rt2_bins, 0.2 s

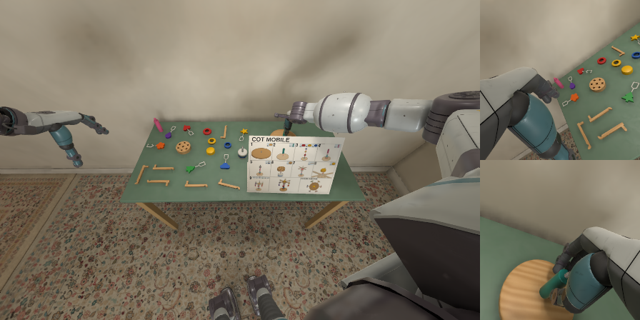R 722 -536 98, 3 -1 -100, 79 -61 3, 25, tips 21 36 153, 34 83 154, 9 80 154. L 659 332 363, 1 0 -100, -92 39 -1, 119, tips 22 14 152, 30 -130 154, 6 -130 154. Base. Head -20 54. Camera 144 -26 774, 55 -20 -81, -34 -94 0

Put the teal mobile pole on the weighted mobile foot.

0 128 127 128 128 129 186 179 128 126 129 128 128 128 128 133 128 128 128 128 128 128 128 0 128 128 128 128 128 128 128 128 128 128 128 128 128 128
